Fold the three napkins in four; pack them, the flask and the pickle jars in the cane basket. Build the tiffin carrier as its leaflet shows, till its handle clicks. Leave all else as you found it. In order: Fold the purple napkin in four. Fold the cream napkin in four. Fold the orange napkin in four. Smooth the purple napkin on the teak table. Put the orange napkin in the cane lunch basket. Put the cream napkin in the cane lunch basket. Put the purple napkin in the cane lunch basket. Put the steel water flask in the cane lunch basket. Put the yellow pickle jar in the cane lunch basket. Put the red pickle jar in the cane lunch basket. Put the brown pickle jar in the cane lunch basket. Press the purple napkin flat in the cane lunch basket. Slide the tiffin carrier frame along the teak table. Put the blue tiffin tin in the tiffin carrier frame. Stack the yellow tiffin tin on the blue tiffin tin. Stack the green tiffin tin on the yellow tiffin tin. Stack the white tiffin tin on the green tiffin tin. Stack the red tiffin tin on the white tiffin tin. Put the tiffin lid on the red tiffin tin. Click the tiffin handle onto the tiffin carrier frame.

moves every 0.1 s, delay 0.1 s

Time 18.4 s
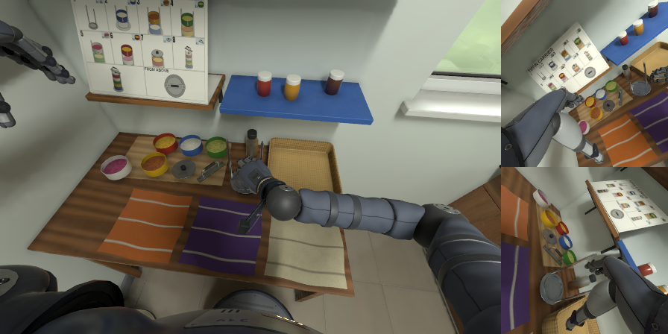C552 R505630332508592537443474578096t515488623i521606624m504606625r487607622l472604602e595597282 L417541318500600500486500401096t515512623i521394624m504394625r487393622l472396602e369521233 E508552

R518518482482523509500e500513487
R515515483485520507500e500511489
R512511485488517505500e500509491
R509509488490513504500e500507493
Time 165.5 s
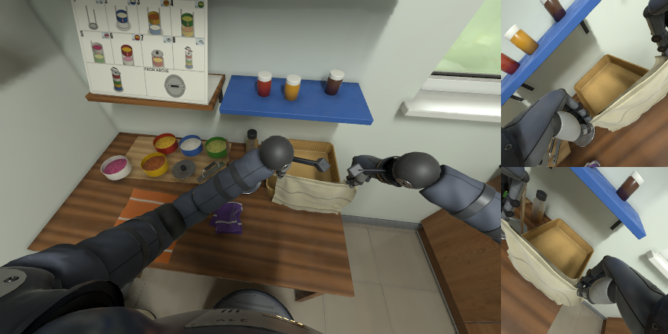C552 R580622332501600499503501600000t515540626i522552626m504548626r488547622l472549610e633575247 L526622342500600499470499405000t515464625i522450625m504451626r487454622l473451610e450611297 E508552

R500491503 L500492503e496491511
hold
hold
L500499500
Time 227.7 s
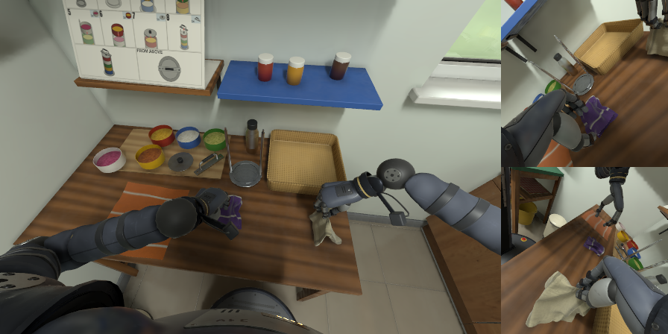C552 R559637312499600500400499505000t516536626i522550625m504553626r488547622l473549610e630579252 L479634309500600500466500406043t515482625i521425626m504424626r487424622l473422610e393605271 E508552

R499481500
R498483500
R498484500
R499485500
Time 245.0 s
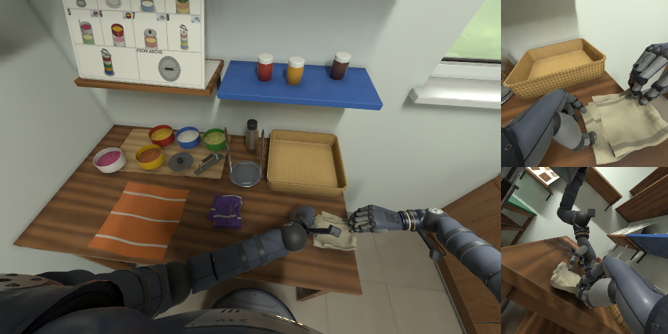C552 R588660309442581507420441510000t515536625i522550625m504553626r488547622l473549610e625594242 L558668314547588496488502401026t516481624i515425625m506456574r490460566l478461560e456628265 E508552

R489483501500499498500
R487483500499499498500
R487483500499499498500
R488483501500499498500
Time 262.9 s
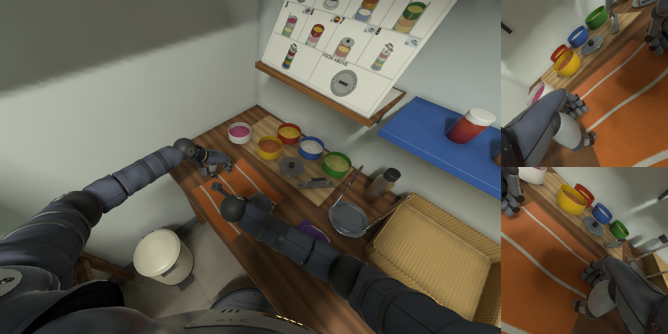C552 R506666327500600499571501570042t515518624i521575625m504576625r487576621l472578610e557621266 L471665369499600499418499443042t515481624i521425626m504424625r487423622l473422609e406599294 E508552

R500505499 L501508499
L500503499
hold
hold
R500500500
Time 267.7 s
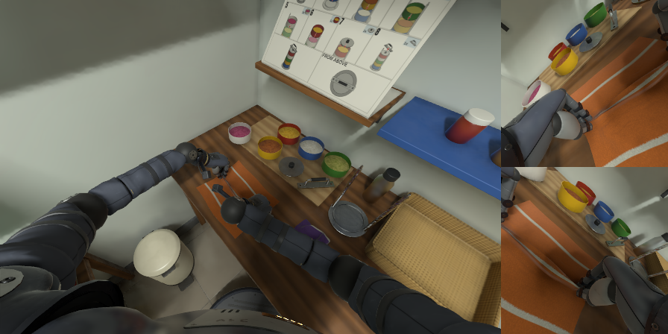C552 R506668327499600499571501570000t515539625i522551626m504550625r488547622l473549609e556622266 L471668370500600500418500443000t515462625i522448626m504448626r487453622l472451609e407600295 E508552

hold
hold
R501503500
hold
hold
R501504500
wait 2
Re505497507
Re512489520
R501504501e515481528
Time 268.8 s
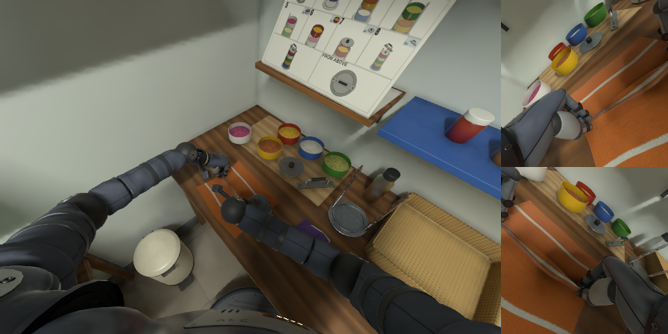C552 R506668327499600500571501570000t515539625i522551626m504550625r488547622l473549609e559619271 L471668370500600500418500443000t515462625i522448626m504448626r487453622l472451609e407600295 E508552

Re513477531
Re511475531
Re508473530
Re505471529 L498506500
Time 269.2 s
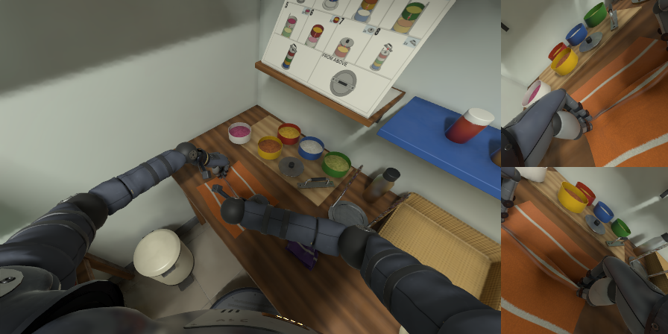C552 R505668327499600500571500570000t515539625i522551626m504550625r488547622l473549609e563609284 L471668370500600500418500443000t515462625i522448626m504448626r487453622l472451609e407600295 E508552

Re502469529
Re498467527
Re495466525
Re491465523
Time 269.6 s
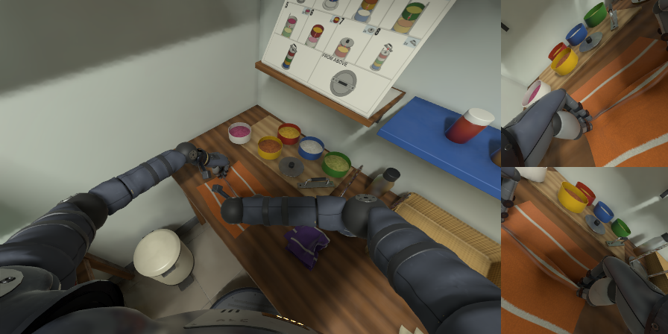C552 R505668327499600500571501570000t515539625i522551626m504550625r488547622l473549609e563595295 L471668370500600500418500443000t515462625i522448626m504448626r487453622l472451609e407600295 E508552

Re488465521
R501500500e491474514 L498502500
R501495500e498486507 L498497500
R501490500e502492504 L498492500
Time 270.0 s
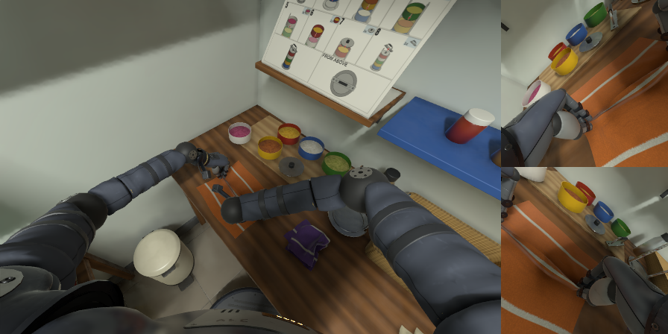C552 R506667327499600499571501570000t515539625i522551626m504550625r488547622l473549609e560584301 L471667369499600500418499443000t515462625i522448626m504448626r487453622l472451609e407600294 E508552

R501486500e503491504 L498487500
R501484499 L499484501500500500500
R501484499500500499500 L499483501
R501484499 L499483501
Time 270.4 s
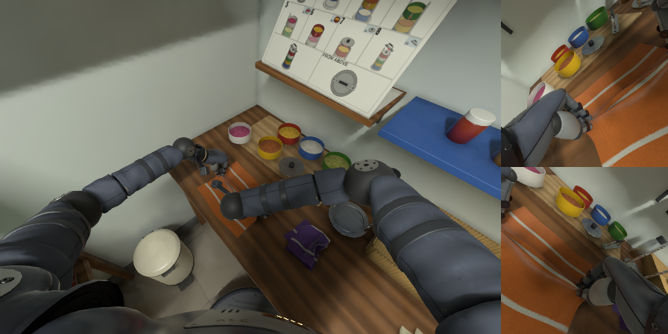C552 R506661327500600499571501570000t515539625i522551626m504550625r488547622l473549609e561580303 L470661369499600499418499443000t515462625i522448626m504448626r487453622l472451609e404597295 E508552

R500482500501500499500 L499483502
R501481500 L499482502500500499500
R501481499501500499500 L500481502501500499500
R502481500 L500480502501500499500
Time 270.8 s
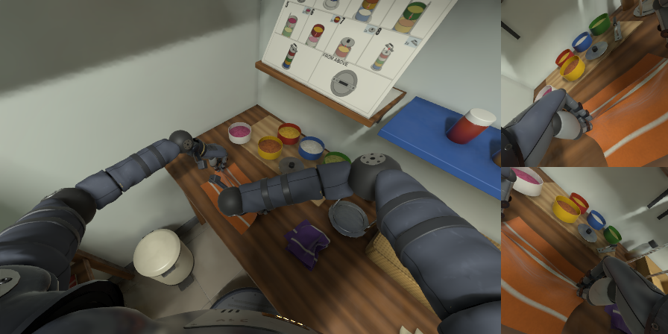C552 R506652327501600501571499570000t515540625i522551626m504550625r488547622l473549609e562576304 L471654369500600500418500443000t515462625i522448626m504448626r487453622l472451609e402595295 E508552

R502481500501500499500 L500480502501500499500
R502481501501500498500e500487504 L500480502501500498500
R501480501501500498500e499486504 L500480502
R501480500e502489503 L500480501501500499500
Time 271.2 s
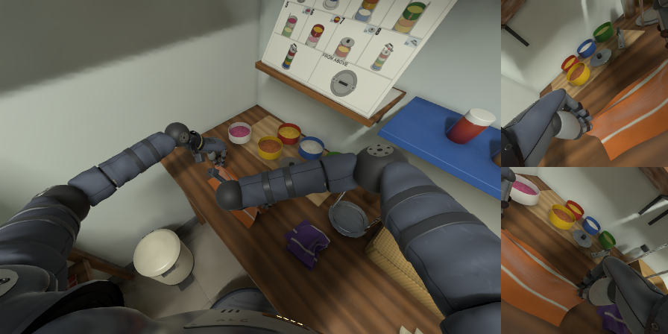C552 R507644327503600502571496570000t515540625i522551626m504550625r488547622l473549609e563571305 L471645370502600501418502443000t515462625i522448626m504448626r487453622l472451609e400592295 E508552

R502480500501500499500e502489503 L500480502502500499500
R505482502502499498500 L503481503502499498500
R509485505504498497500 L505482504503498496500
R511487506504498496500 L507484505503498495500
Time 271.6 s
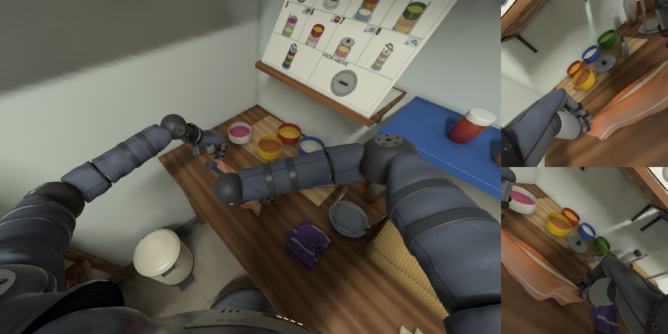C552 R509636329506600506570492571000t515540625i522551626m504550625r488547622l473549609e565567307 L473637371506600504419507442000t515462625i522448626m504448626r487453622l472451609e399591296 E508552

R511487506504498496500 L507486505504498495500
R512491506504498496500 L508490506504498496500
R513496507504498496500 L508496506503498496500
R512500508504498496500 L509500506503498496500
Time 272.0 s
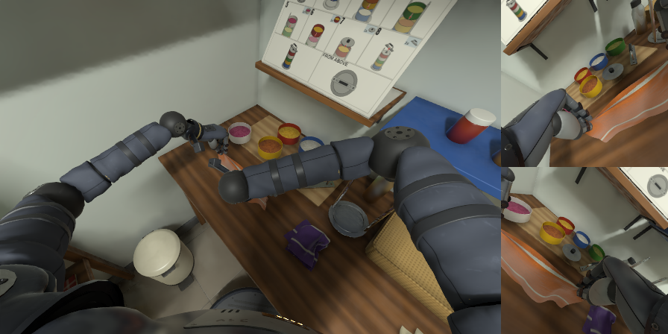C552 R514632332511599512567484572000t515540625i522551626m504550625r488547622l473549609e567563307 L476633373513599509421515441000t515462625i522448626m504448626r487453622l472451609e399591296 E508552

R512501507503498496500 L508501506503498496500
R511501507503498497500 L507500506504498496500
R510501506503499497500 L506500505503498497500
R506500503 L504500503502499498500
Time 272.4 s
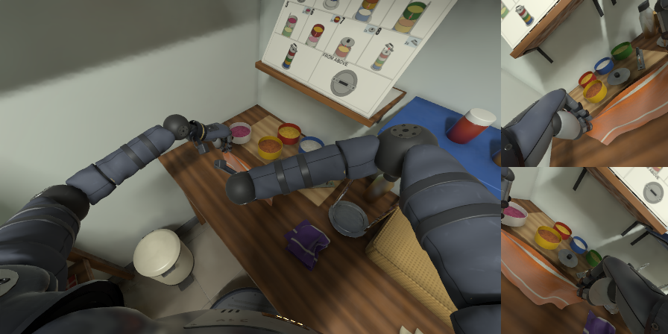C552 R518632335515598516565478573000t515539625i522551626m504550625r488547622l473549609e569562307 L480633375517598513423522440000t515462625i522448626m504448626r487453622l472451609e400593295 E508552

R503500501501500499500 L501500502
hold
hold
hold
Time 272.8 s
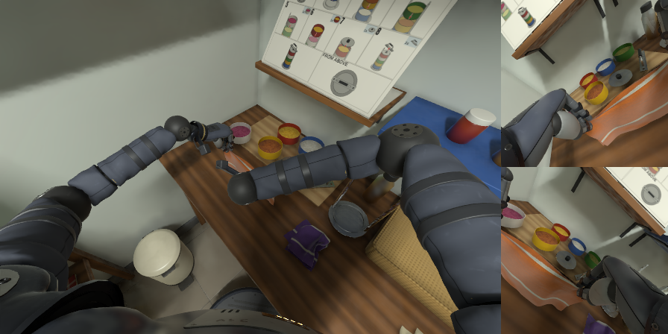C552 R519632335516597517564476573000t515539625i522551626m504550625r488547622l473549609e569562307 L480633376518597514424523439000t515462625i522448626m504448626r487453622l472451609e401594295 E508552

hold
hold
hold
hold
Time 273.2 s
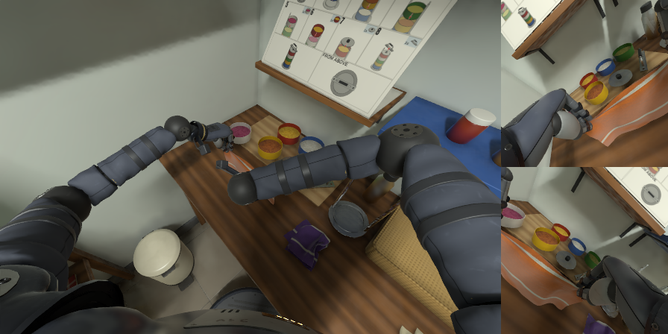C552 R519632335516597518565476573000t515539625i522551626m504550625r488547622l473549609e569562307 L480633376518597514424523439000t515462625i522448626m504448626r487453622l472451609e401594295 E508552

hold
hold
hold
hold
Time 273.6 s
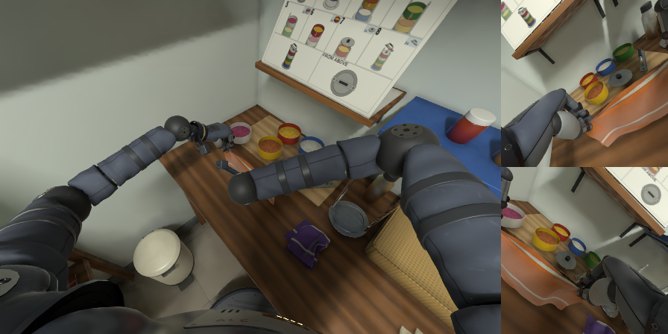C552 R519632335516597518564476573000t515539625i522551626m504550625r488547622l473549609e569562307 L480633376518597514424523439000t515462625i522448626m504448626r487453622l472451609e401594295 E508552

hold
hold
hold
hold
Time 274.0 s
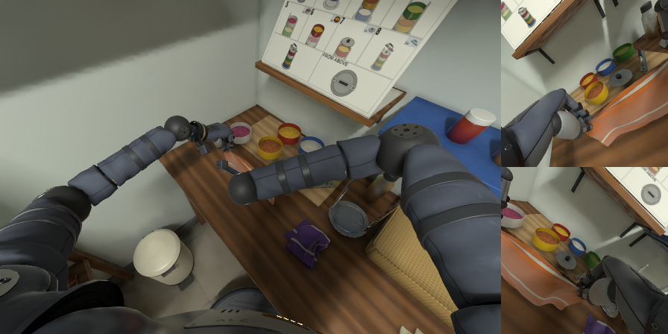C552 R519632335516597518564476573000t515539625i522551626m504550625r488547622l473549609e569562307 L480633376518597514424523439000t515462625i522448626m504448626r487453622l472451609e401594295 E508552

hold
hold
R499505498501499500500 L498504499
R498510496e495503500 L497509497501499499500
R497513495501499499500 L496513496
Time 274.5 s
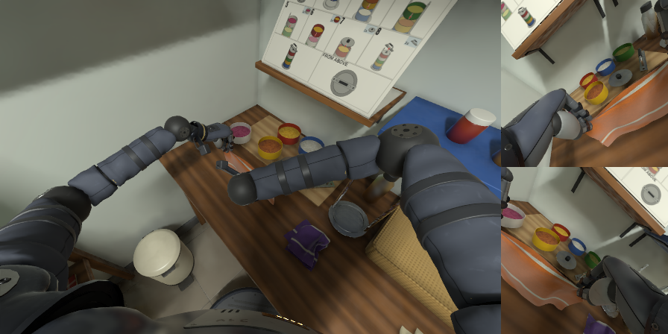C552 R519634335516597518564476573000t515539625i522551626m504550625r488547622l473549609e568563307 L480634375519597514424523439000t515462625i522448626m504448626r487453622l472451609e400594294 E508552

R497513495501499499500 L495513495502499499500
R496514494501499499500 L493513493502499499500
R495514493 L492513492501499499500
R493513491501499500500 L491513491
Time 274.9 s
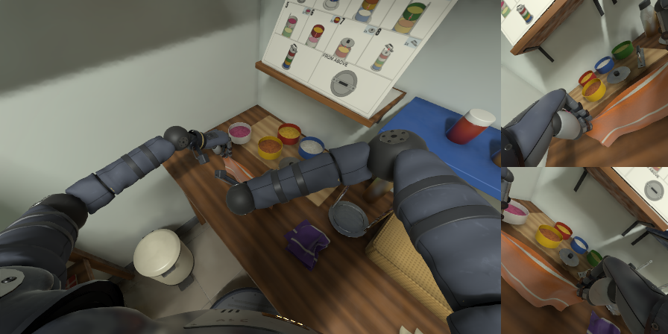C552 R517639333517597520563474573000t515539625i522551626m504550625r488547622l473549609e565567306 L478640373520597517425526439000t515462625i522448626m504448626r487453622l472451609e398596290 E508552

R492514489501498499500 L490513490501499500500
R491514489e491515497 L489513489501499500500
R491514489e494523494 L489513489500499499500
R491514489501499500500e496526492 L489514489500499499500
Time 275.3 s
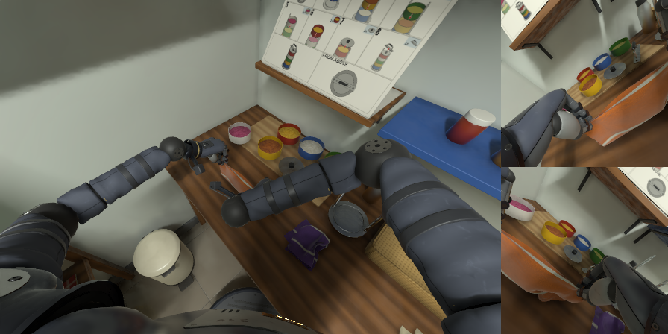C552 R514645329518596521561472574000t515539625i522551626m504550625r488547622l473549609e562574305 L474645368521596518426527438000t515462625i522448626m504448626r487453622l472451609e394597285 E508552

R491515488501499499500e494528490 L489514489501499499500
R490516488501499499500e493527489 L489514488502499499500
R490515487502498499500e493527488 L488514487502498498500
R491515487503498498500e492525488 L488514487502498498500
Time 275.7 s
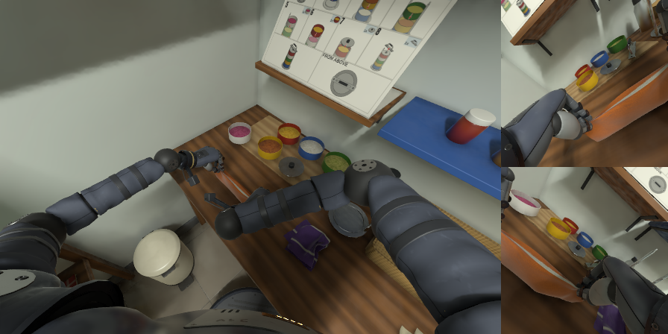C552 R509651324518596523560471575000t515539625i522551626m504550625r488547622l473549609e559585300 L470651363522596519428529437000t515462625i522448626m504448626r487453622l472451609e390598279 E508552

R491515488503499498500e490522489 L489514488502499498500
R491515488502499498500e488515492 L489513488502499498500
R491515488502498498500e486509494 L489513488502499498500
R491514489e487508494 L489513489
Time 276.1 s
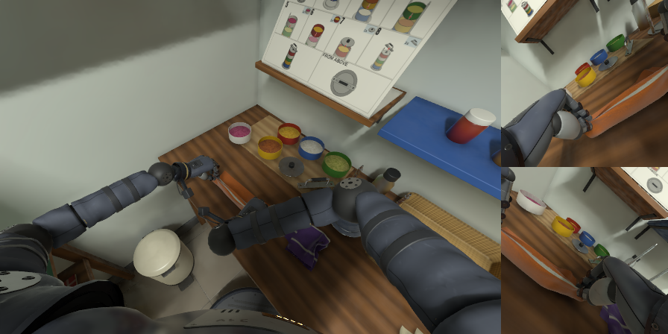C552 R506657319521594526558466575000t515539625i522551626m504550625r488547622l473549609e554591297 L465657358525594522430533437000t515462625i522448626m504448626r487453622l472451609e387597273 E508552

R491513489 L490514490
R492513489 L490513491500499500500
R493512490 L491512491e494495497
R493511491 L491511491e494494498
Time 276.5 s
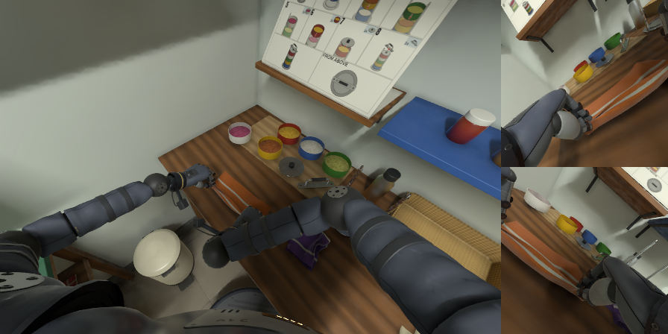C552 R502662315521594527557465575000t515539625i522551626m504550625r488547622l473549609e549596294 L461662353525594523431534436000t515462625i522448626m504448626r487453622l472451609e384596271 E508552

R492510491 L491510492
R493509491 L492509492
R494507492 L493507494
R496504495 L495504496
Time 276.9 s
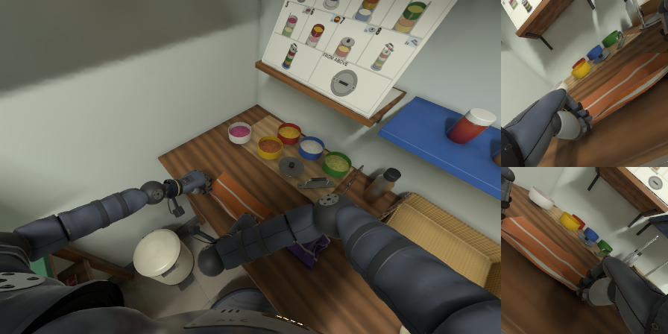C552 R499666312521594527557465575000t515539625i522551626m504550625r488547622l473549609e546598291 L458666349526594523431535436000t515462625i522448626m504448626r487453622l472451609e383594269 E508552

hold
hold
L499500501
hold
Rt501511496i499495498m500501500r499504500l499505501 Lt501488496i499505498m500501499r500496500l499495501
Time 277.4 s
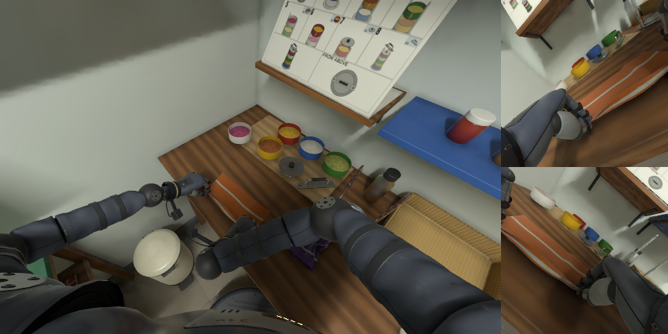C552 R498667311521594527557465575000t515539625i522551626m504550625r488547622l473549609e545599291 L457667349525594523431534436000t515462625i522448626m504448626r487453622l472451609e382594269 E508552

Rt501498498i499508500m500509500r499513501l500508501 L500500501t501500498i499494499m500493499r500490500l499490501
Rt500490499i499514500m500514501r500516500l499515501 Lt500509499i500487500m500487499r499480502l499484500
Rt500488499i499517500m500514500r501511500l500515500 Lt500511499i500487499m500487499r500485500l500487500
Ri500511499m500508500r501508499l500510499 Lm500491500l501493499
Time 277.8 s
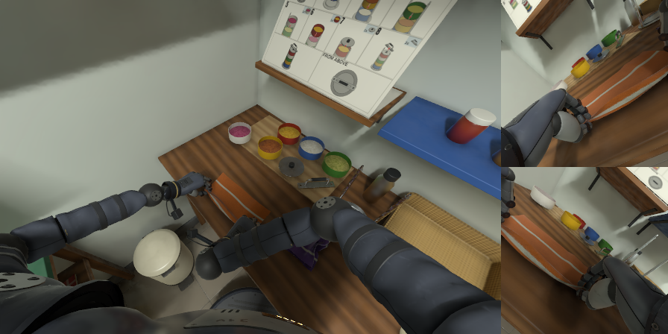C552 R498667311521594527557465575015t515533624i521562626m504562625r487562622l472562610e546599291 L457667349525594523431534436015t515467624i521437626m504437625r487436623l471437610e382594269 E508552

Rt500495500i500503499m500503500l501506499 Li500497499m500497500l501495499
Lt500502501
Ri500499500l500501500 Lt500502501i500501500
R501500501t500497501 L501500500
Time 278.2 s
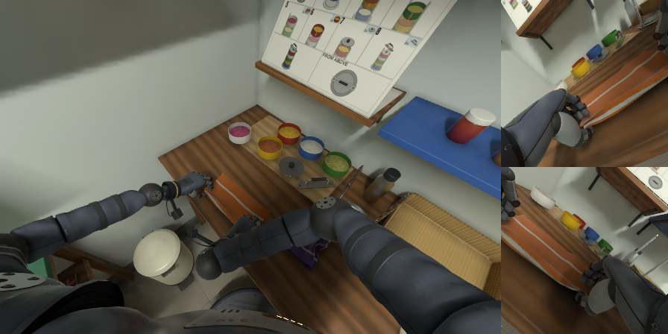C552 R498667311521594527557465575021t515529624i521566625m504565625r488566621l473568609e546599291 L457667349525594523431534436022t515471624i521434625m504434625r487434622l472432609e382594269 E508552

R502499502 L501499501
R502499502 L502499502
R502499502 L502499502
R501498502 L502498501
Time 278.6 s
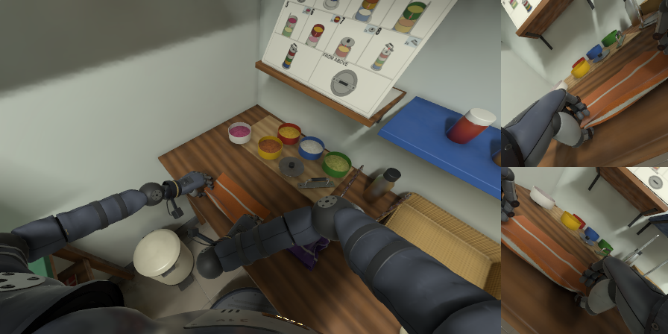C552 R499666311521594527557465575024t515527625i521566625m504565625r488566621l472568609e546598292 L458666350525594523431534436023t515472625i521435625m504434625r487434622l472432609e383594270 E508552

R501498502t500501500 L502498501t500499500
hold
R501499500 L500499501
R502492500498498502500t500501500e511499502 L500496501
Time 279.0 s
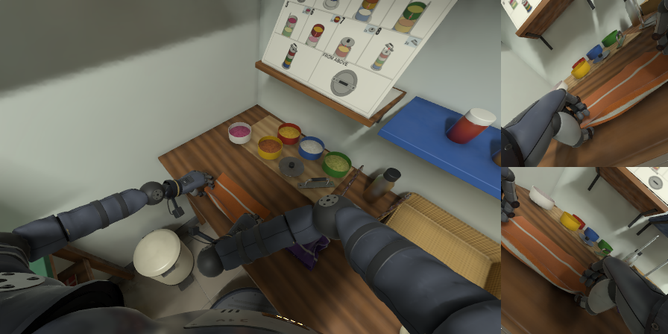C552 R499666312521594527557465575023t515527625i521566625m504565625r488566621l472568609e547598292 L458666350525594523431534436022t515472625i521435625m504434625r487434622l472432609e383594270 E508552

R503483501495495504500e522498504 L499493501
R504479502494493505500e527497504 L500491501
R504480503494493504500t500499500i500501500m500502500r500502500l500502500e526497503 L500490501
R502487507495491503500e522498501 L499489501
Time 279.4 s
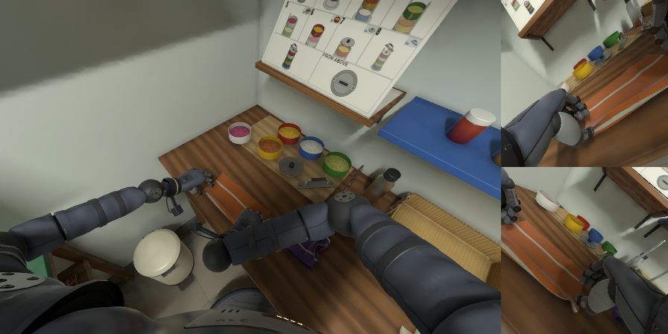C552 R500658313513597521551475582023t515528624i521566625m504566625r488566621l472568609e557597294 L458662351525594523431534436022t515471625i521435625m504434625r487434622l472432609e382593270 E508552

R498494510496489501500t500497500i500503500m500503500r500503500l500503500e518499500 L499489500
R496497511496487501500 L499489500
R496497511496487501500t500496500i500503500m500503500r500503500l500503500 L498489501t500502500i500498500m500499500r500498500l500499500
R497496512496486501500i500502500 L497489501499499501500
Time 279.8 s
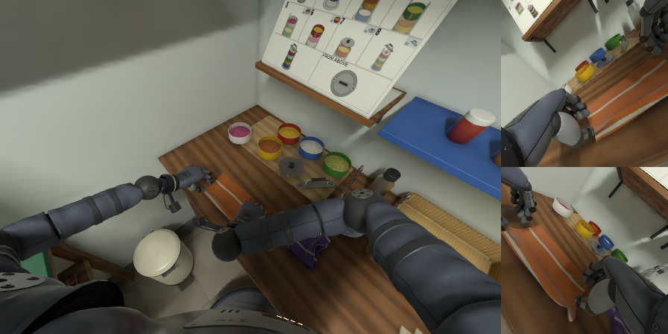C552 R499656316508598517538481591028t515525625i521568625m504568625r488569621l472571609e563596294 L457658351525594523431534436022t515471625i521435625m504434625r487434622l472432609e381592269 E508552

R497496513496486501500t500497500i500503500m500503500r500504500l500504500 L496491500498498503500t500503500i500497500m500497500r500497500l500497500
R496496513496485502500 L495492499497498503500
R496496513496485502500t500497500i500504500m500503500r500504500l500504500 L494491500497498503500t500503500i500497500m500497500r500497500l500496500
R496496514496485501500t500497500m500503500e513482508 L493490500497498503500
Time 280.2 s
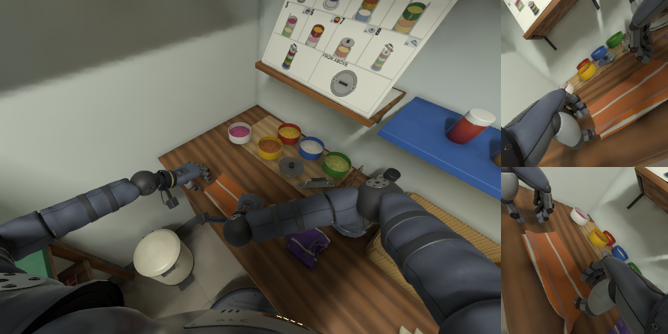C552 R497654323503599512515488598035t515522624i521572625m504572625r488573621l472575609e570589298 L455654351521596520432529433028t515475625i521431625m504431625r487431622l472429609e379590268 E508552

R496496514495485501500t500496500i500503500m500503500r500503500l500503500 L493491500497497503500t500503500i500497500m500497500r500497500l500497500
R495497513496485501500i500502500 L494491500497497503500
R495497513497484501500 L494491500497497503500t500504500i500497500m500497500r500497500l500497500
R496499511497484501500m500501500 L494491499497497503500
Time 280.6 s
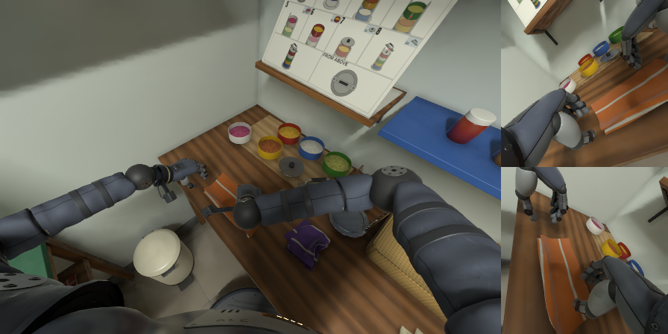C552 R495653328500600506491494599042t515518624i521575625m504575625r488576621l472578609e575582300 L452650351515597517434523429034t515478625i521428625m504428625r487428622l472426609e378588268 E508552

R496500510498484500500e506487504 L494491499497498503500t500503500i500497500m500497500r500497500l500497500
R495502509499484500500e504487504 L493491499497498503500
R495501509499485500500 L494491497498497502500
R496501509499485499500 L495492494498497502500
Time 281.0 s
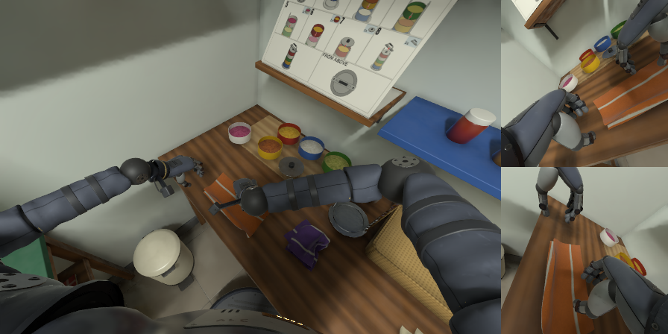C552 R493653332499600503468497595042t515518624i521575625m504576625r488576621l472578609e577576302 L449646350511598513436517425040t515480625i521426625m504425625r487425622l472423609e376585267 E508552

R496501509499485499500 L495492492498498502500
R495501509499486500500 L495492492498498502500
R495500508499486500500 L495493492498498502500
R496501507499486500500 L495494492498498501500
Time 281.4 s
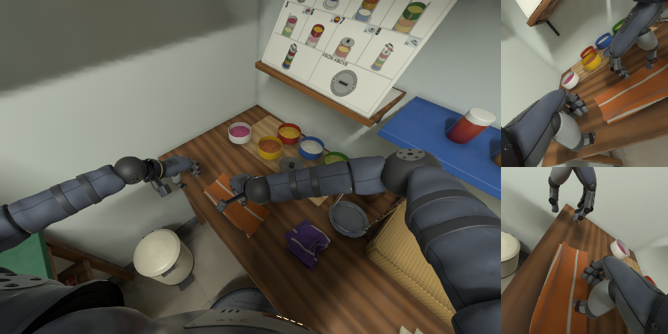C552 R490654336500600501448499585042t515518624i521575625m504576625r488576621l472578609e577572303 L446643346507599511438513423040t515480625i521425625m504425625r487425622l472423609e374582266 E508552

R496501507499487500500e495487505 L496493492498498501500
R496500507499489500500 L496494493498498501500
R497500507499489500500 L497494493498498501500
R497501506499490500500e496495502 L497495494499498501500
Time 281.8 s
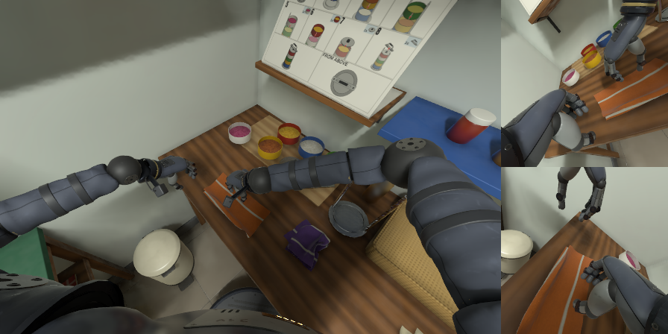C552 R489654339500600500433500574042t515518624i521575625m504576625r488576621l472578609e575567305 L445640343506599508440510420040t515480625i521425625m504425625r487425622l472423609e372578264 E508552

R497500506500491500500e499500500 L497495495499498501500
R498500503500495500500e501502499 L498497497499499501500
hold
hold
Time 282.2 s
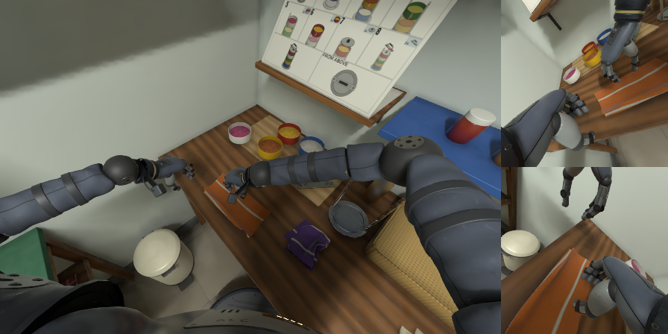C552 R488654341500600499427500568042t515518624i521575625m504576625r488576621l472578609e574567305 L444639342505600507441509419040t515480625i521425625m504425625r487425622l472423609e371577264 E508552

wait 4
L501500500
hold
hold
hold
R499504500500499500500
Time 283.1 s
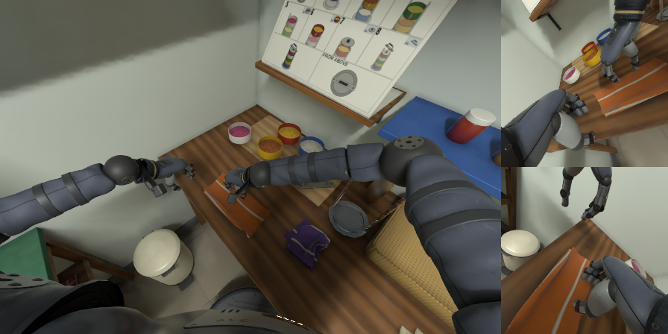C552 R488654341500600499427501569042t515518624i521575625m504576625r488576621l472578609e574567305 L444639342505600507441509419040t515480625i521425625m504425625r487425622l472423609e371577264 E508552

R498508500500498500500
R498511500500498499500
R497512500500498499500
R497513500500498500500
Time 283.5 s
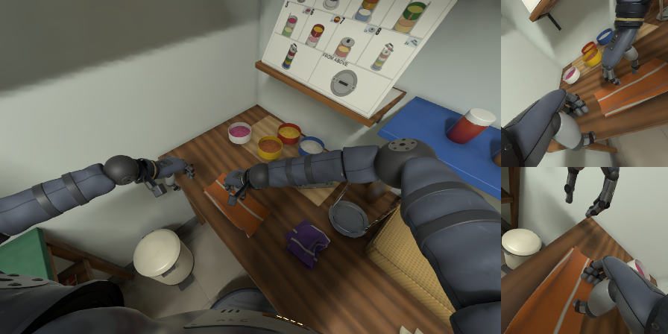C552 R487659341501600499425501566042t515518624i521575625m504576625r488576621l472578609e571570305 L444639342505600507441509419040t515480625i521425625m504425625r487425622l472423609e371577264 E508552

R497513500e496513497
R499513501500499500500e498515496
R500513500e499515495
R500512500
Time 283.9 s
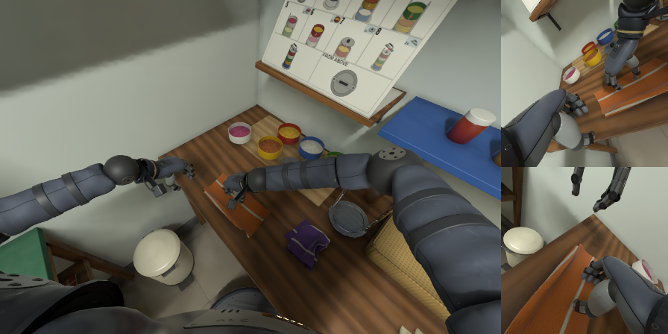C552 R486665341501600499424501565042t515518624i521575625m504576625r488576621l472578609e570575303 L444639342505600507441509419040t515480625i521425625m504425625r487425622l472423609e371577264 E508552

R500510500
R500506499 L500500500
hold
hold
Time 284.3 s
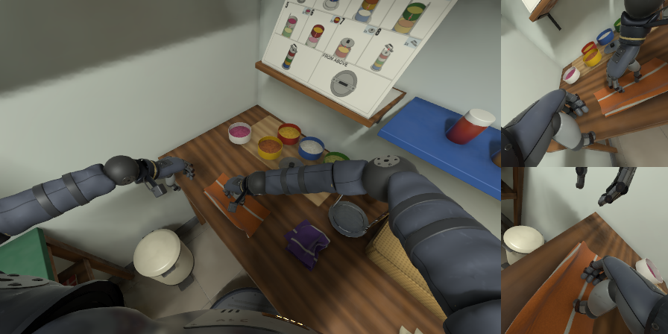C552 R486668341501600499424501565042t515518624i521575625m504576625r488576621l472578609e570578303 L444639342505600507441509419040t515480625i521425625m504425625r487425622l472423609e371577264 E508552

hold
R500500500
R500502500
R500504500
R500504500
R501505500
